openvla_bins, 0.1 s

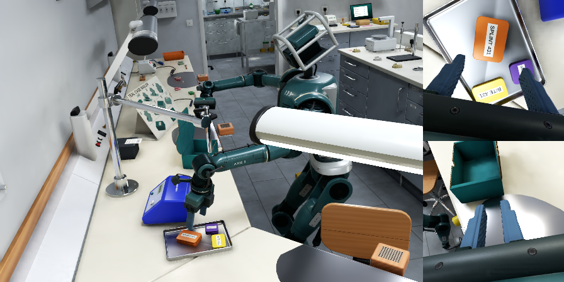R -51 -122 2095, -16 82 -55, -97 -2 25, 20. L -49 256 1325, -12 86 50, 48 -39 78, 75. Base. Camera 1715, -8 -92 -39

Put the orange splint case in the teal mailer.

127 128 128 128 128 128 47 128 129 129 127 128 129 174 128 128 128
